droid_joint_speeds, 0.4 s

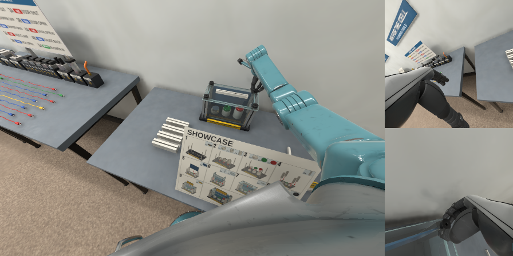R joints 62 35 -23 50 2 -93 75, 576 -562 962, 0 0 -100, 5 -100 0, 23, tips 16 27 125, 24 66 126, 6 66 126. L joints 67 70 -18 118 77 -105 34, 423 378 1212, 0 0 -100, -100 0 0, 96, tips 15 12 123, 21 -106 124, 4 -106 125. Torso joints 341. Base. Head -20 52. Camera 128 -25 1390, 58 -21 -79, -34 -94 0

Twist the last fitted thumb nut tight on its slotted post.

[-0.55, 0.54, 0.16, 0.70, 1.04, 0.75, -1.48, 0.62, -0.002, -0.017, 0.000, 0.000, 0.015, 0.000, 0.000, 0.014, -0.001, 0.00, 0.00, 0.00, 0.00, 0.00, 0.00, 0.00, 0.00, 0.000, 0.000, 0.000, 0.000, 0.000, 0.000, 0.000, 0.000, 0.000, -0.001, 0.000, 0.000, 0.000, 0.00, 0.00]
